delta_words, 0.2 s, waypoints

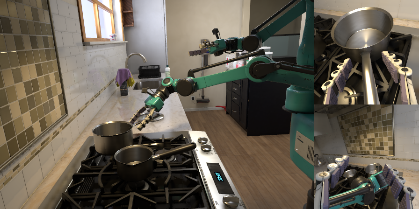R 190 56 1172, -86 6 -51, -45 38 81, 81. L -119 372 1021, -65 60 -46, -58 0 82, 71. Camera 497, -1 27 96, 100 6 0

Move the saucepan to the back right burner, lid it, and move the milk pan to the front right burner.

R left 37 up 17 away 34 tipaway 1 cw 6 tipleft 5 L right 15 up 50 near 5
